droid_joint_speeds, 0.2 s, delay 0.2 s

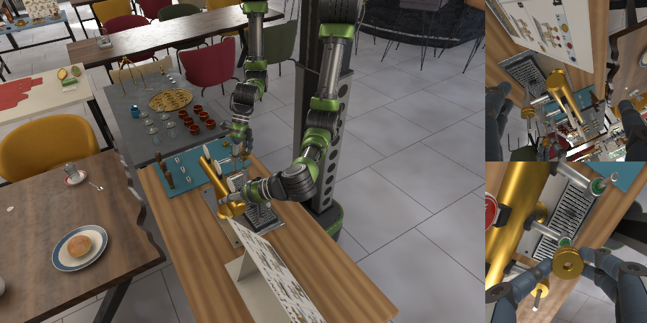R joints -47 12 103 -12 -81 -162, 433 133 265, -5 -3 -100, -88 -46 6, 28, tips 0 -23 145, 12 23 146, -12 23 147. L joints 34 22 84 65 -91 133, 584 360 293, 7 -54 -84, 83 -44 35, 126, tips 0 75 146, 12 -74 147, -12 -74 147. Torso joints 755. Base. Camera 893 893 1003, -39 -65 -66, -82 57 -8

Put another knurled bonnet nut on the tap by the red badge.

[0.01, -0.02, -0.05, 0.00, 0.08, 0.01, 0.89, 0.000, -0.007, 0.005, 0.000, 0.000, 0.000, 0.000, 0.000, 0.000, 0.00, 0.00, 0.01, 0.00, 0.00, 0.00, 0.00, 0.000, 0.000, 0.000, 0.000, 0.000, 0.000, 0.000, 0.000, 0.000, 0.000, 0.000, 0.000, 0.00]
